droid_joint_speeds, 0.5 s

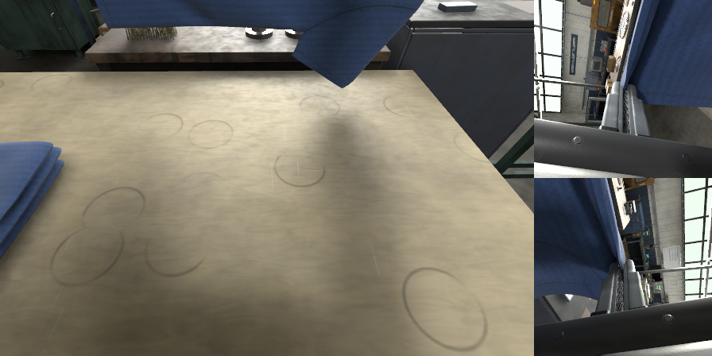R joints 135 30 -110 46 -87 43 -69, 693 -304 1322, 98 0 -20, 20 0 98, 4. L joints 133 33 -106 47 -88 44 -73, 689 326 1321, 98 -1 -19, -19 0 -98, 3. Torso joints 281. Base. Head 0 49. Camera 118 0 1151, 66 0 -75, 0 -100 0

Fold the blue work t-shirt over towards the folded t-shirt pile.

[-0.02, -0.03, 0.02, -0.07, 0.02, -0.02, -0.05, 0.98, -0.02, -0.05, 0.02, -0.09, 0.03, -0.01, -0.07, 0.99, 0.000, 0.000, 0.000, 0.000, 0.00, 0.00]
